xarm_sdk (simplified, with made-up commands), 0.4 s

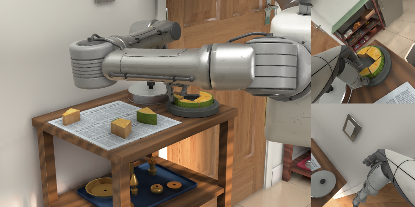R 585 -381 330, 0 0 -100, 100 0 0, 104, tips 9 -10 133, 25 112 135, 7 113 135, -11 113 131. L 456 -180 48, 1 1 -100, 43 90 1, 10, tips 15 -31 134, 17 -66 135, 7 -48 70, -11 -46 62. Camera -114 1210 546, 40 -86 -33, -91 -42 -1
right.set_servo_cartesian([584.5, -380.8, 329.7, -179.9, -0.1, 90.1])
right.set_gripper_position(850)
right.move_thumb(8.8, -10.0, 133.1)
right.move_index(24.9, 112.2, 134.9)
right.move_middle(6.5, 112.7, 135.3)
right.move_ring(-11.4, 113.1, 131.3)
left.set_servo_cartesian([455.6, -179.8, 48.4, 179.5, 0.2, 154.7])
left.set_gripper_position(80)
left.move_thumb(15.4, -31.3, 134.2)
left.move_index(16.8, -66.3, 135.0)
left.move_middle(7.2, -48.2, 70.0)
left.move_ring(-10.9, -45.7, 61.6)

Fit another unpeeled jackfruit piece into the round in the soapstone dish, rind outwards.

right.set_servo_cartesian([584.5, -381.0, 329.7, -179.9, 0.0, 90.1])
left.set_servo_cartesian([455.5, -178.5, 46.0, 179.5, 0.2, 155.0])
left.set_gripper_position(0)
left.move_thumb(14.4, -37.3, 132.2)
left.move_index(17.0, -60.7, 133.8)
left.move_middle(7.1, -48.3, 69.9)
left.move_ring(-10.9, -44.9, 61.9)
